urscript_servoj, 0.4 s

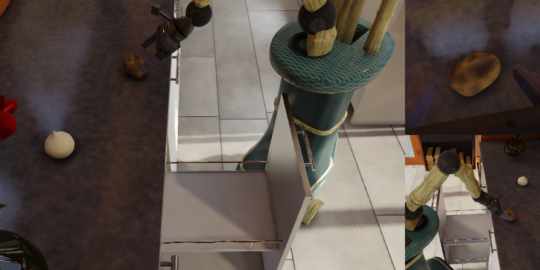R joints 57 32 25 130 27 -33 152, 479 -337 491, 56 -52 -65, -68 -73 0, 110. Torso joints 668. Camera 1060 468 1218, -48 -46 -75, -69 72 1
servoj([1.0003, 0.5543, 0.4444, 2.2690, 0.4647, -0.5827, 2.6542])
rq_move(0)
set_torso([0.668])

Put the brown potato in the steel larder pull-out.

servoj([1.0147, 0.6899, 0.4435, 2.1692, 0.3866, -0.6070, 2.6410])
rq_move(14)
